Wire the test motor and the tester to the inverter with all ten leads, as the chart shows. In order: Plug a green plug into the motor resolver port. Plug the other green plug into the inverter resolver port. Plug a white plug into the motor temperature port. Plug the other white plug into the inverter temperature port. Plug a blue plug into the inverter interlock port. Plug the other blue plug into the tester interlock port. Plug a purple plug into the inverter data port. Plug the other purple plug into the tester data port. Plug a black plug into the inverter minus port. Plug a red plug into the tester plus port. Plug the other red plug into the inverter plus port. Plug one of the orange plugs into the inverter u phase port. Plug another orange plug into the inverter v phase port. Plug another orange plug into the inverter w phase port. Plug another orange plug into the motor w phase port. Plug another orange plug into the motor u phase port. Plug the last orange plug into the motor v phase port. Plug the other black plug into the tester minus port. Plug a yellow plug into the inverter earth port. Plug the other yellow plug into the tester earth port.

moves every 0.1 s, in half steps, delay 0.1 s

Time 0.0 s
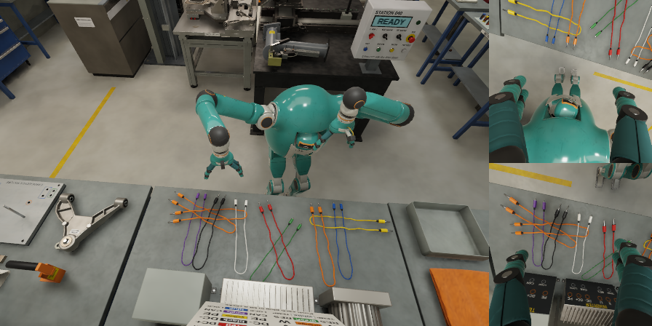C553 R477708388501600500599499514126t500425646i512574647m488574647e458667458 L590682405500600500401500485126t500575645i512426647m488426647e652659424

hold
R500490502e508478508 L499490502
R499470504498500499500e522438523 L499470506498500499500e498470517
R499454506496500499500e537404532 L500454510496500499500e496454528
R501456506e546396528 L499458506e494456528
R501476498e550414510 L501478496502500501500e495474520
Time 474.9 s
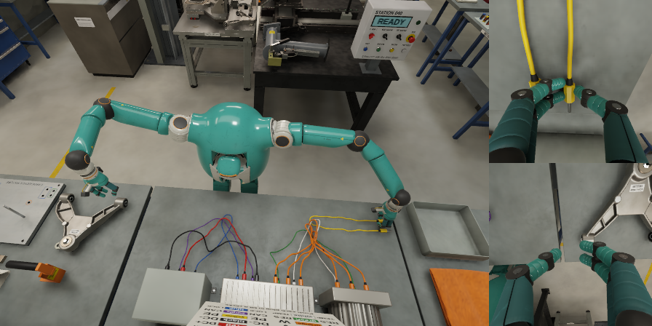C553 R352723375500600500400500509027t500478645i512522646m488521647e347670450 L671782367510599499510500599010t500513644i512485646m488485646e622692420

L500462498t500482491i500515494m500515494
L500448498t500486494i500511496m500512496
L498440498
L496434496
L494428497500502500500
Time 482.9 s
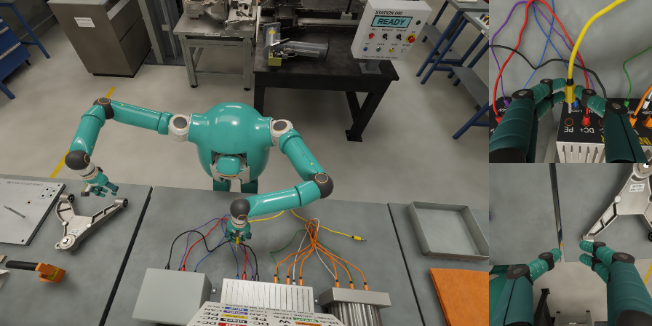C553 R352724375500600500400500509027t500478645i512522646m488521647e347670450 L491747329494599491598504483010t500513645i512486646m488486646e566683358

L488552411
L496528428
L498510452
L500498474t500481491i500515494m500515494
L501498488t500486494i500511495m500511496
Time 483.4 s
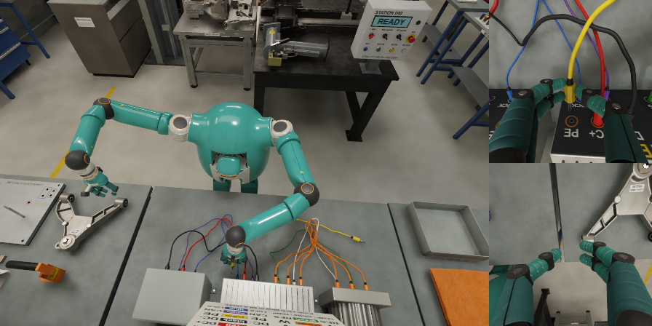C553 R352723375500600500400500509027t500478645i512522646m488521647e347670450 L488757312493599491598505482010t500513645i512486646m488486646e555692355

hold
L500500500498500500500
hold
hold
hold
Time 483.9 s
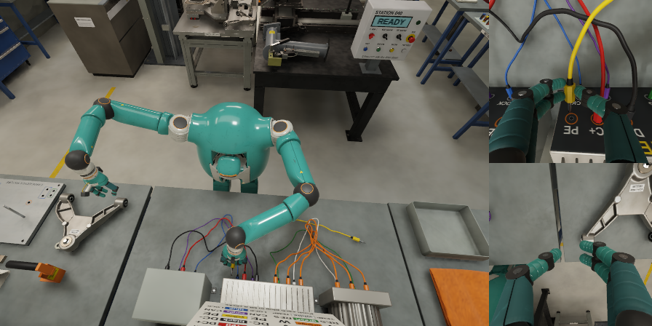C553 R352723375500600500400500509027t500478645i512522646m488521647e347670450 L488757311493599490598505482011t500513645i512485645m488486646e555693355

L501498486504496500500
L500498474508492499500
L496498476
L497500484
L499500484
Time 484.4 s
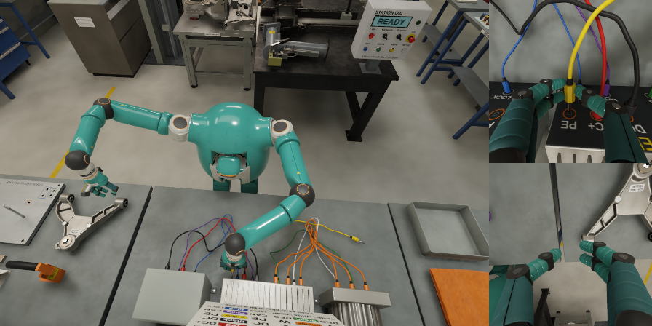C553 R352724375500600500400500509027t500478645i512522646m488521647e347670450 L487756307494600494599505486011t500513645i512485645m488486646e551693354

L498500482
L499498488
L500500496
hold
hold
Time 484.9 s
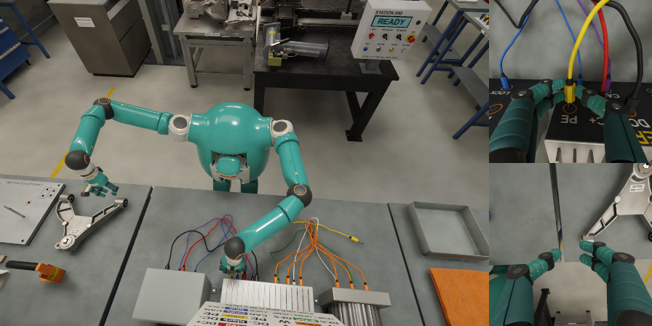C553 R352724375500600500400500509027t500478645i512522646m488521647e347670450 L487756304494600493599505486011t500513645i512485645m488486646e549693354

hold
L499500492t500483492i500514494m500514494
L499500486t500481490i500516493m500516493
L498498478t500479489i500517492m500518492
L498498472t500476487i500520491m500520491
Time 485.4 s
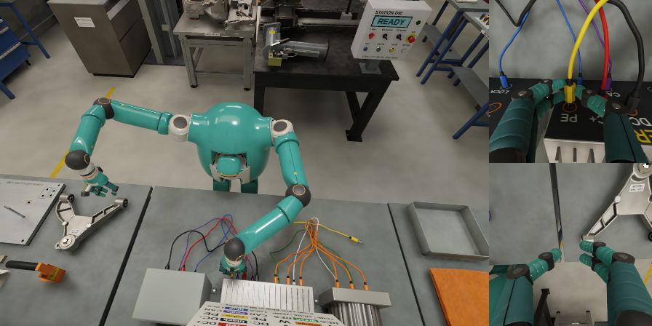C553 R352723375500600500400500509027t500478645i512522646m488521647e347670450 L487756302494600494599505486010t500513645i512485645m488486646e548694354

L495498468t500473485i500522490m500522489
L497498464t500472484i500523489m500523489
L497498470
hold
Lt500471482i500522490
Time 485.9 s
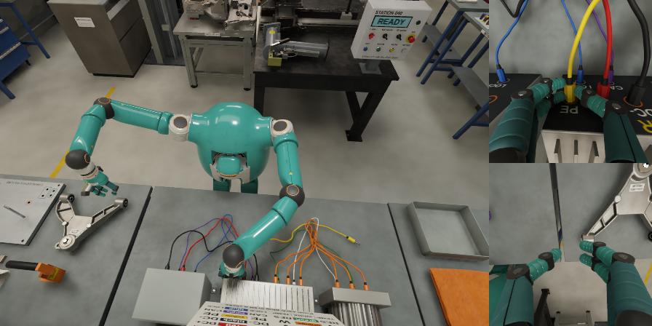C553 R352723375500600500400500509027t500478645i512522646m488521647e347670450 L487757298494600495599505485010t500513645i512485645m488486646e542695353

hold
hold
E508499
E532495
E565489
E597482
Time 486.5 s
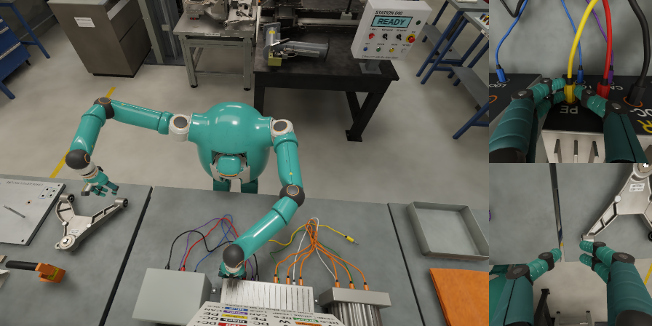C553 R352723375500600500400500509027t500478645i512522646m488521647e347670450 L487757298494600495599505485010t500513645i512485645m488486646e542695353

E619478
E625477
E614480
E586485
E551491
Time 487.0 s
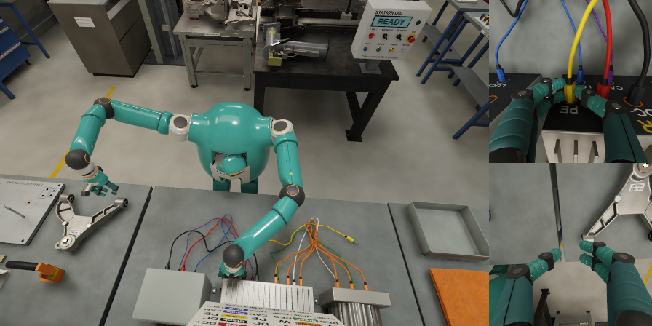C553 R352723375500600500400500509027t500478645i512522646m488521647e347670450 L487757298494600495599505485010t500513645i512485645m488486646e542695353

hold
hold
hold
hold
hold
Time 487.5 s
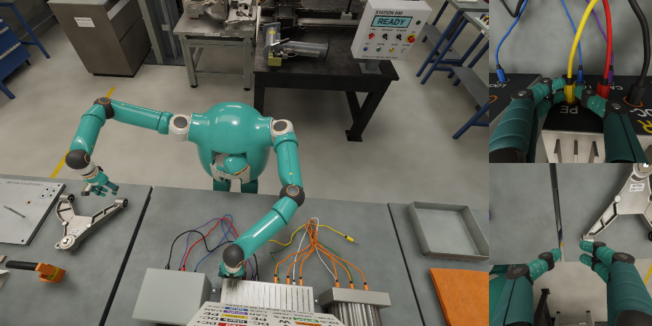C553 R352723375500600500400500509027t500478645i512522646m488521647e347670450 L487757298494600495599505485010t500513645i512485645m488486646e542695353

hold
L499498492t500480490i500515494m500515494
L501498498500500500500t500495498i500504499m500504499
L501498498t500501500i500499500m500499500
L500496500t500502500i500498500m500498500
L502486510t500503500i500497500m500497500
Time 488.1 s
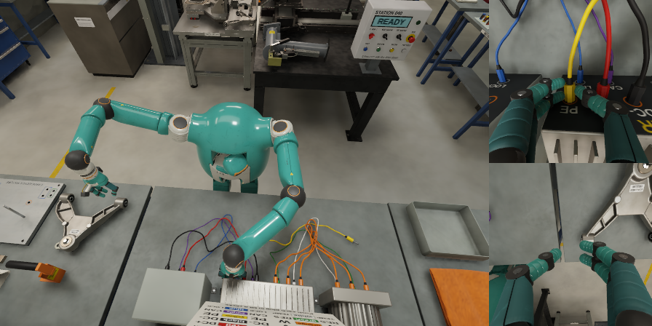C553 R352724375500600500400500509027t500478645i512522646m488521647e347670450 L487756299494600495599505485014t500515645i512483646m488484646e543694353

L506474521t500505500i500496500m500496500
L524462539t500506500
L549458553m500497500
L586470553500496500500
L614488548501490498500
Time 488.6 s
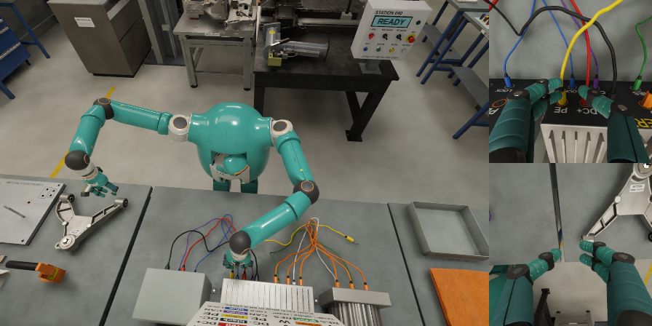C553 R352724375500600500400500509027t500478645i512522646m488521647e347670450 L494748308494600494599505486024t500521645i512479646m488480646e555689355

L628504539501482498500t500501500
L630512533500474500500
L630514530500468500500
L631514529501466498500
L631514529501466498500e586486569
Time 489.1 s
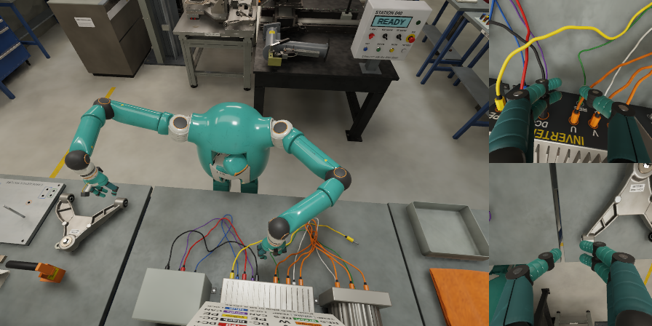C553 R352724375500600500400500509027t500478645i512522646m488521647e347670450 L529750318496600492600504508026t500522645i512479646m488479646e586687367

L630514530500466497500e576482574
L628514529500466497500
L628514529500466497500
L630518530501468498500
L628514529500468497500
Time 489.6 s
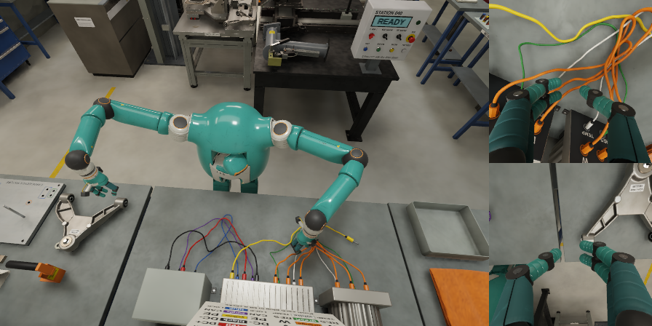C553 R352724375500600500400500509027t500478645i512522646m488521647e347670450 L564754326501600491592503539026t500522645i512479646m488479646e606684387

L628514529500466497500
L628514529500466497500
L628516529500466497500
L628520529500468497500
L626530532500468497500
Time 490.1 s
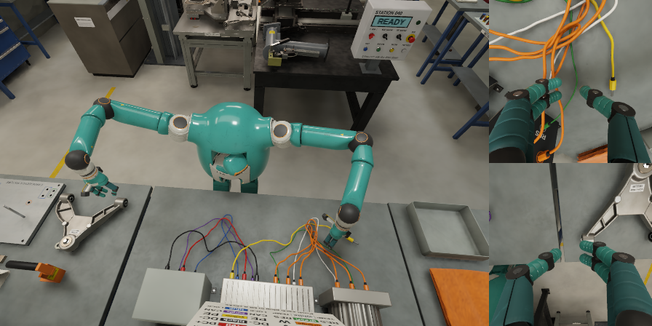C553 R352723375500600500400500509027t500478645i512522646m488521647e347670450 L600758334505600492576501566026t500522645i512479646m488479646e616680406

L619540534501470498500
L599552535501480498500
L578556533500490497500
L550546525498496499500
L527532515
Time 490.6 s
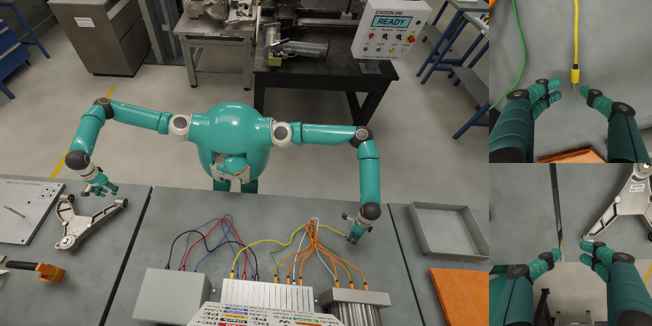C553 R352723375500600500400500509027t500478645i512522646m488521647e347670450 L627770343508599494562500579026t500522645i512479646m488479646e618680414

L512516508
L503508503
hold
hold
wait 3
L492510501500498500500t500499500m500501500
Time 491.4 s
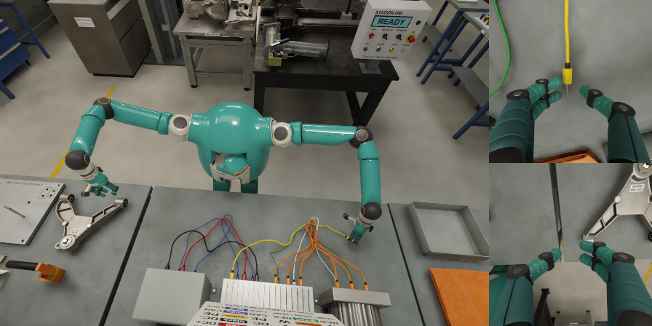C553 R352723375500600500400500509027t500478645i512522646m488521647e347670450 L629773345508599493562500579026t500522645i512479646m488479646e619681414

L483522504500496500500t500494498i500504499m500504499
L483532504501496498500t500498500i500501500m500501500
L489536504t500494499i500504499m500505499
L495532503500498500500t500503501i500499501m500498501
L499522502e495500490
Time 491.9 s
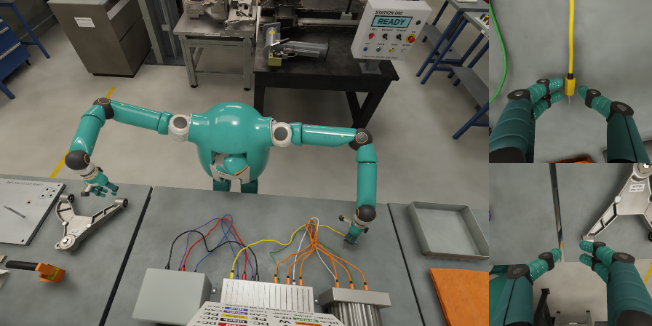C553 R352724375500600500400500509027t500478645i512522646m488521647e347670450 L626780345509599494560499580020t500518644i512481646m488482646e619683412

L500510500t500504501i500498501e498500490
hold
hold
hold
hold
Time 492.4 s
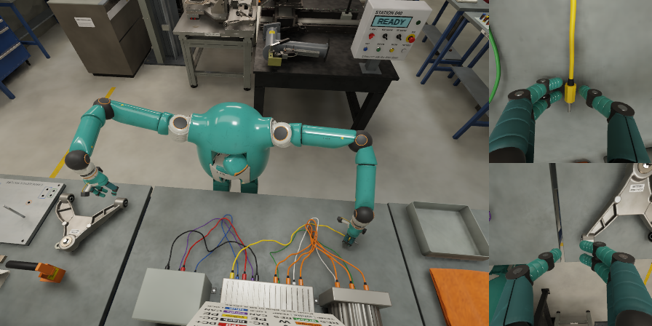C553 R352723375500600500400500509027t500478645i512522646m488521647e347670450 L626783346509599494559500580024t500521645i512480646m488480647e618684411

hold
L500502500t500496500i500505500m500505500
L500504500
Lt500496500i500505500m500506500
L502504501t500496500i500505500m500506500
Lt500496500m500506500
Lt500501500i500504500m500501499
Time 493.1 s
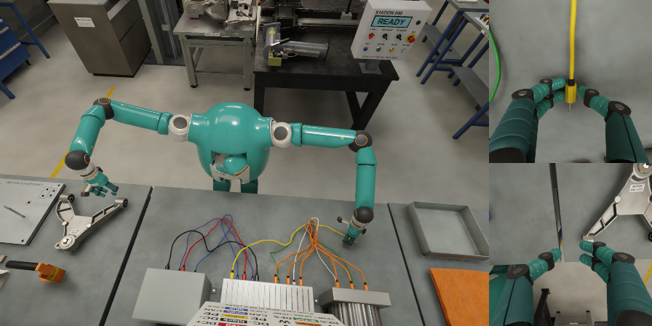C553 R352724375500600500400500509027t500478645i512522646m488521647e347670450 L625783345509599494559500580015t500517645i512485646m488485647e618684411

L502502501t500496498i500502499m500504498
L502498501t500487495i500508497m500510496
L502494501t500478490i500514494m500516493
L500490503t500477489i500516493m500518492
L498490514t500484492i500512495m500514494
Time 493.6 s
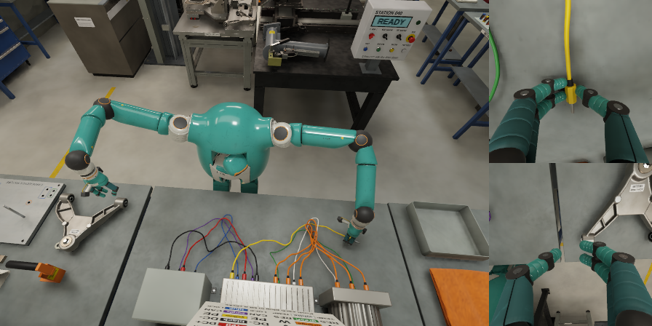C553 R352724375500600500400500509027t500478645i512522646m488521647e347670450 L626782346509599494559500580010t500514645i512487646m488487646e618683411

L498492530t500486494i500511496m500513495
L496494547
L496492557
L493488560
L490484563
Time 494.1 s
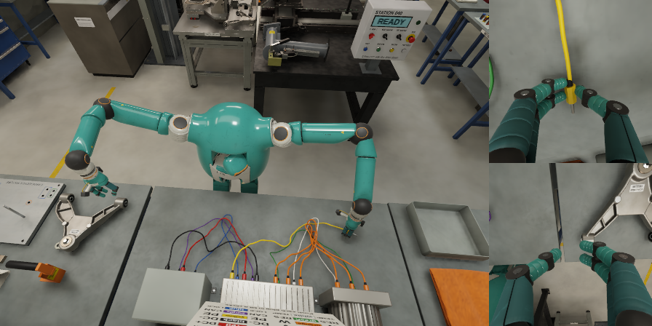C553 R352723375500600500400500509027t500478645i512522646m488521647e347670450 L625780355509599494560500580010t500514645i512487646m488487646e619678419

L483478572502504501500
L473468580502510501500
L458456572500518500500
L445446561500524500500t500484493i500512495m500514494e483460572
L435440542502528501500t500482491i500514494m500516493
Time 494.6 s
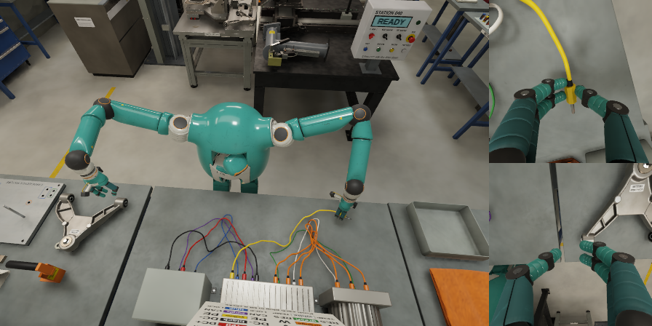C553 R352723375500600500400500509027t500478645i512522646m488521647e347670450 L619772374509599493565500576010t500514645i512487646m488487646e617667435

L429434521502528501500t500480490i500515493m500518492
L427430505502528501500t500479489i500516493m500519492
L426428497502528501500
L427430493502528501500
L430430489500526500500
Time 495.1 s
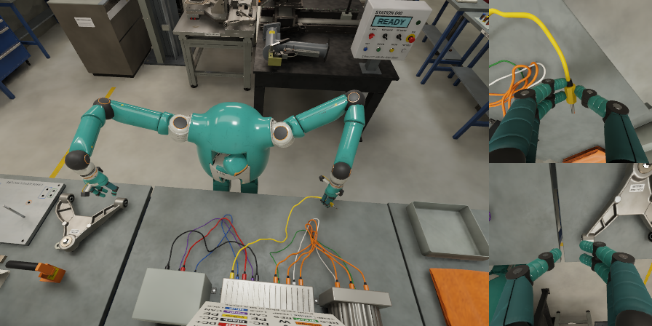C553 R352724375500600500400500509027t500478645i512522646m488521647e347670450 L599754380507599491583499556009t500514644i512487646m488488646e613661448

L431434488499524502500
L437440488500522503500e510516485
L454456489502514501500
L470472492
L487486497t500482491i500514494m500517493
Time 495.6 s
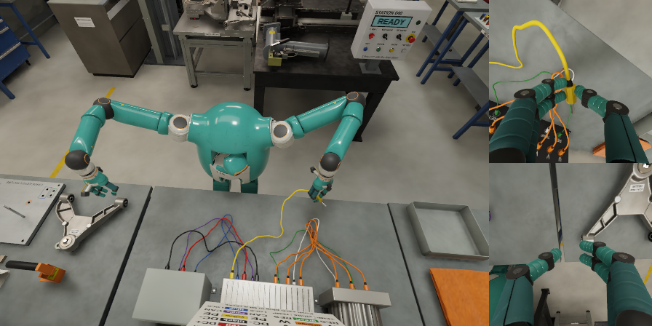C553 R352723375500600500400500509027t500478645i512522646m488521647e347670450 L582738377504599490592500539009t500514644i512487646m488488646e615663446

L496496499t500486494i500511496m500513495
hold
hold
hold
hold
L487496491
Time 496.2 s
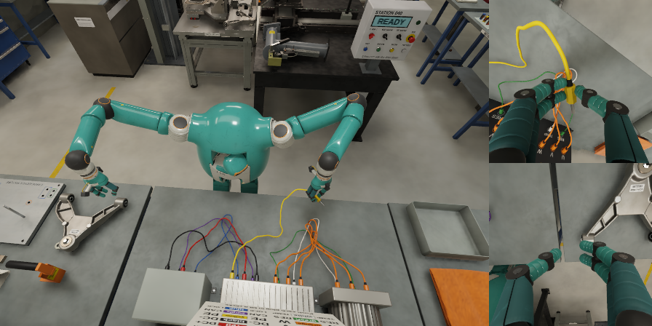C553 R352723375500600500400500509027t500478645i512522646m488521647e347670450 L580736376504599490592500538010t500514645i512487646m488487647e615663445

L467490480500502500500
L442486466499506502500
L420480452500508503500
L404476440499512504500
L395474435498516506500
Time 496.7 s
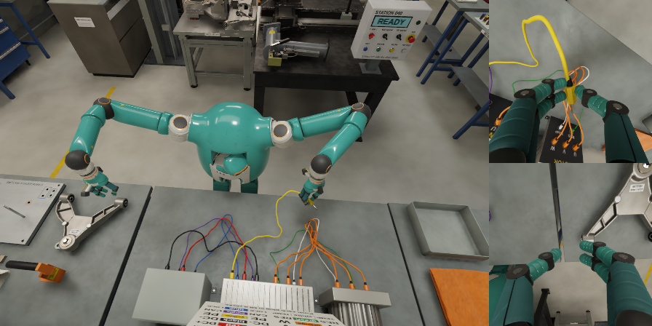C553 R352723375500600500400500509027t500478645i512522646m488521647e347670450 L569733369503599490594501535010t500514645i512487646m488487647e617668429

L389476436498518506500
L385480440498518506500e450536356
L389486449498516506500e440522377
L396490458498516506500e434490406
L398496468499516504500e431454430
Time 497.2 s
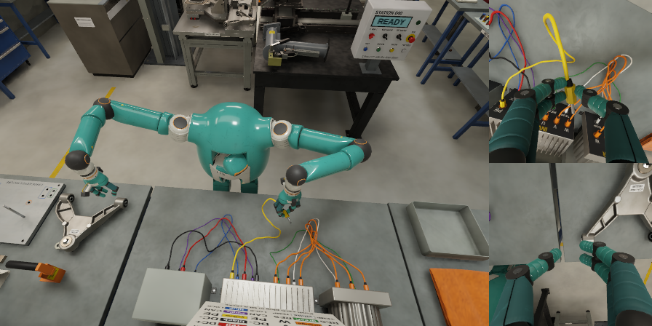C553 R352724375500600500400500509027t500478645i512522646m488521647e347670450 L539727352496599488598506521010t500514645i512487646m488487647e608678391

L400502472499514504500t500484493i500512495m500515494e426436444
L399508476498514506500t500481491i500515494m500517493e423440452
L391514480498514506500t500479490i500516493m500519492e416450451
L380518483499516507500e403462448
L371522487499518507500i500516493e395478447
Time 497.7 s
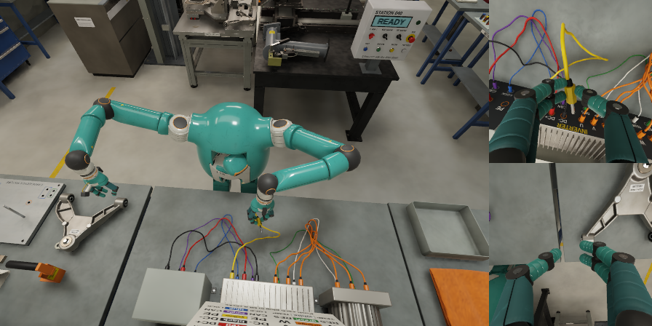C553 R352724375500600500400500509027t500478645i512522646m488521647e347670450 L510728345491599488599510507009t500514645i512488646m488488647e586665374

L372526489498518509500e396498449
L372530489499518507500e396516452
L374532486501518508500e393528458
L378538476501516508500
L387548463499514507500
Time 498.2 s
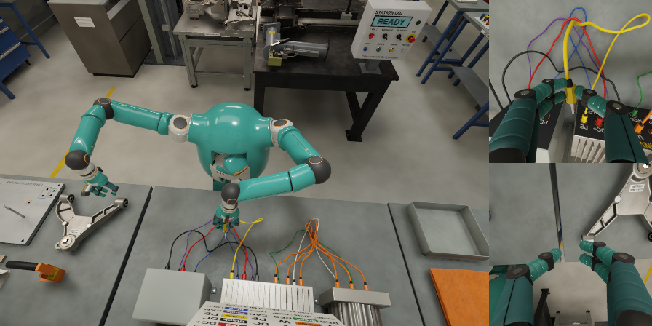C553 R352723375500600500400500509027t500478645i512522646m488521647e347670450 L475735341483598490598516490009t500514645i512488646m488488647e556665361

L413560438499510504500
L443566416499506504500
L471560409
L488546413
L497526434
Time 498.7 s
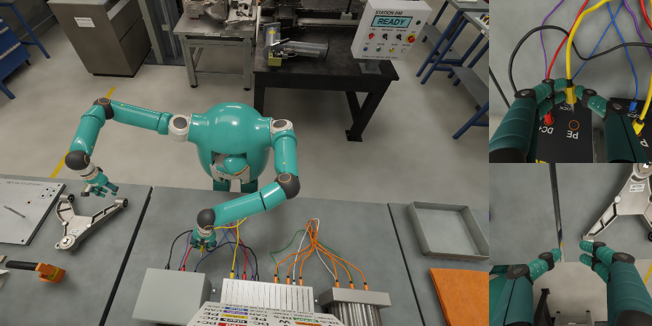C553 R352724375500600500400500509027t500478645i512522646m488521647e347670450 L454751324480598492597519482009t500514645i512488646m488488647e534680355

L500510457
L501502477t500481491i500514494m500517493
L501502490t500485494i500511496m500514495
hold
Lm500514494
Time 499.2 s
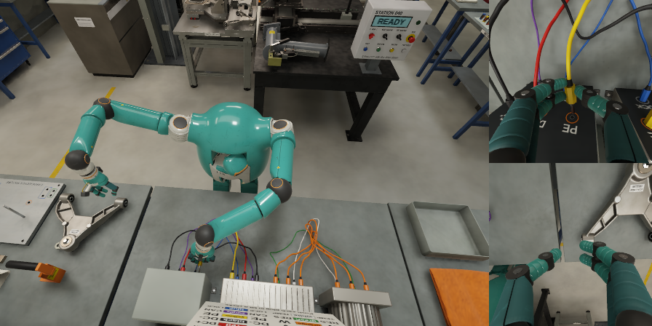C553 R352723375500600500400500509027t500478645i512522646m488521647e347670450 L454754313479597492597519482009t500514645i512487646m488487647e529685355

Li500512495
hold
hold
L501500496503504500500
L501498493504510501500
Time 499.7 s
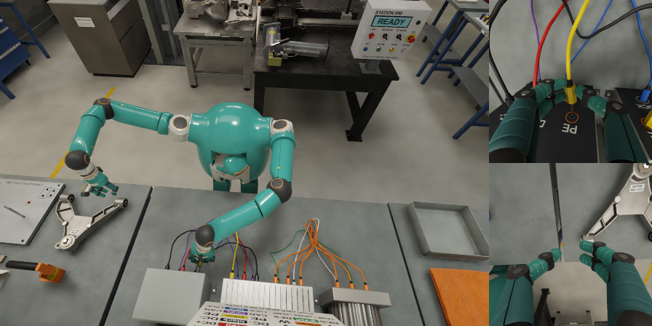C553 R352723375500600500400500509027t500478645i512522646m488521647e347670450 L454754313479597492597519482009t500514645i512487646m488487647e529686355

L501498493504512501500
L501500493506510500500
L501500493503506500500
L498500493
L498500493
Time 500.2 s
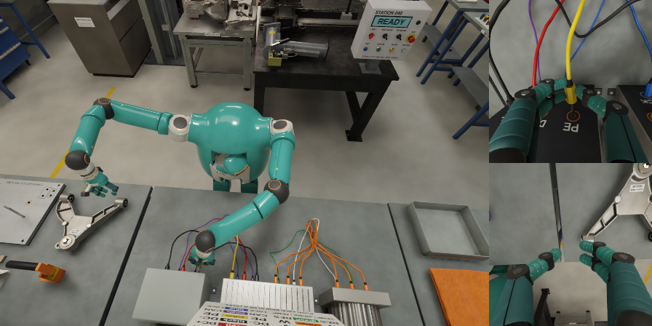C553 R352724375500600500400500509027t500478645i512522646m488521647e347670450 L454754311479598497595520475009t500514645i512487646m488487647e527688355

L499500492
L499500486
L497500485
hold
hold
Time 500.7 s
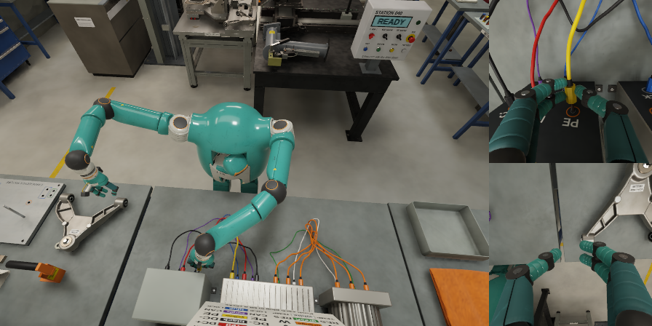C553 R352723375500600500400500509027t500478645i512522646m488521647e347670450 L454754308479598497595520475009t500514645i512487646m488487647e524689355

hold
L499500492t500480490i500516493m500518492
L497500485t500479489m500519491
L497500479t500478489i500517493
L499498470t500476487i500519491m500521490
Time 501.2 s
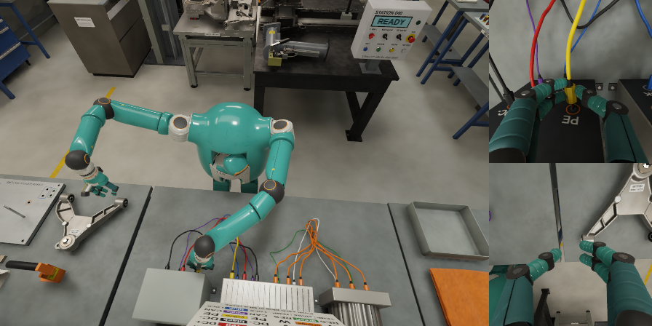C553 R352723375500600500400500509027t500478645i512522646m488521647e347670450 L453754307479598497595520475009t500514645i512487646m488488647e523690356

L496498468t500473485i500521490m500524489
L497498463t500471482i500524488m500526487
hold
L500498482t500471483
hold
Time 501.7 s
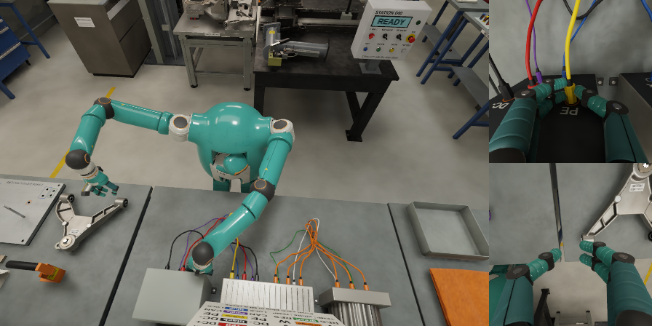C553 R352723375500600500400500509027t500478645i512522646m488521647e347670450 L453754302479598499595520475008t500513644i512488646m488488647e515693358

hold
L499498492499500502500i500523488m500525487
L501500498500500500500t500479489i500516492m500518491
L500500500t500495497i500503498m500504497
L502496501t500506501i500494500m500494500
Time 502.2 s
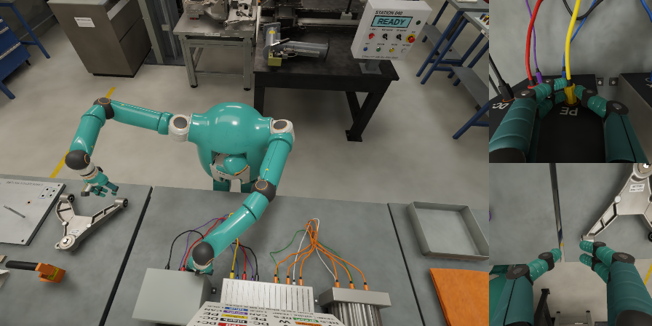C553 R352723375500600500400500509027t500478645i512522646m488521647e347670450 L453754302479598499595520475009t500513644i512487646m488487647e516692358

L501486511t500508501i500492500m500492500
L503472524t500508501i500492500m500492500
L513456546t500504501i500496501m500496500
L526444568m500499500
L540440585t500499500i500501500
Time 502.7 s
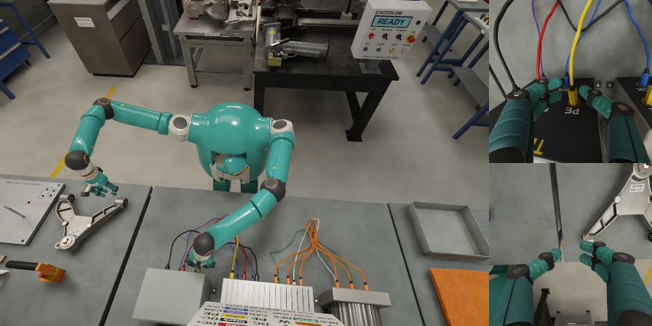C553 R352724375500600500400500509027t500478645i512522646m488521647e347670450 L455747309479598498595520475026t500522646i512479647m488479646e524686356

L552444595i500501500
L563448602
L572452607
L571456601
L565460590
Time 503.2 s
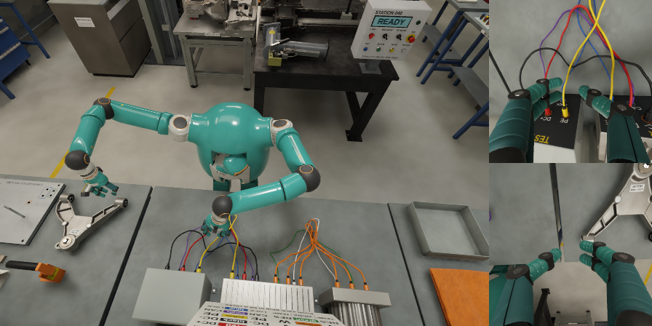C553 R352724375500600500400500509027t500478645i512522646m488521647e347670450 L470733336478598497595520475024t500521646i512480647m488480646e551671358

L550470570
L533480547
L516490524
hold
hold
